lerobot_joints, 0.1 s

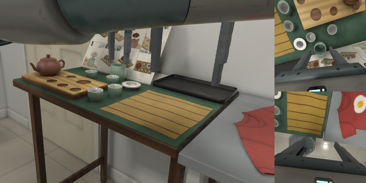R joints 105 70 -81 135 -70 102 -112, 396 -341 161, 0 0 -100, 0 -100 0, 128. L joints 93 19 -85 83 92 -96 -124, 663 63 92, 0 0 -100, 15 99 0, 81. Torso joints 575. Base. Camera -40 -533 271, 77 54 -32, 59 -81 6
{"right_j1.pos": 104.8, "right_j2.pos": 70.0, "right_j3.pos": -81.2, "right_j4.pos": 135.2, "right_j5.pos": -70.1, "right_j6.pos": 102.0, "right_j7.pos": -112.3, "right_grip.pos": 100, "left_j1.pos": 93.3, "left_j2.pos": 19.5, "left_j3.pos": -85.2, "left_j4.pos": 83.4, "left_j5.pos": 92.2, "left_j6.pos": -96.0, "left_j7.pos": -124.4, "left_grip.pos": 63, "t1.pos": 574.6, "forward.pos": 0.0, "left.pos": 0.0, "turn_left.pos": 0.0}

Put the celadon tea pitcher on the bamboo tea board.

{"right_j1.pos": 104.7, "right_j2.pos": 70.0, "right_j3.pos": -81.2, "right_j4.pos": 135.2, "right_j5.pos": -70.1, "right_j6.pos": 102.0, "right_j7.pos": -112.3, "right_grip.pos": 100, "left_j1.pos": 90.8, "left_j2.pos": 19.8, "left_j3.pos": -86.7, "left_j4.pos": 84.1, "left_j5.pos": 90.2, "left_j6.pos": -93.5, "left_j7.pos": -124.3, "left_grip.pos": 63, "t1.pos": 575.0, "forward.pos": 0.0, "left.pos": 0.0, "turn_left.pos": 0.0}
